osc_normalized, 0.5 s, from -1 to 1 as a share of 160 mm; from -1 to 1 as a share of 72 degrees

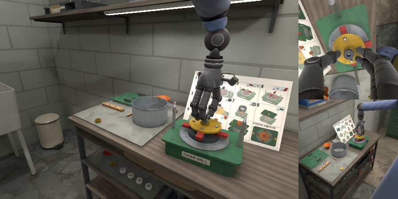R 883 -470 166, 1 0 -100, -100 1 -1, 41, tips 0 -33 177, 15 31 178, -15 32 178. Base. Camera 351 -758 433, 61 71 -35, 76 -65 1

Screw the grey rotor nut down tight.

[-0.199, 0.182, -0.004, 0.000, 0.000, 0.000, 0.45, 0.000, 0.000, 0.000, 0.000, 0.000, 0.000, 0.000, 0.000, 0.000, 0.000, 0.000, 0.000]
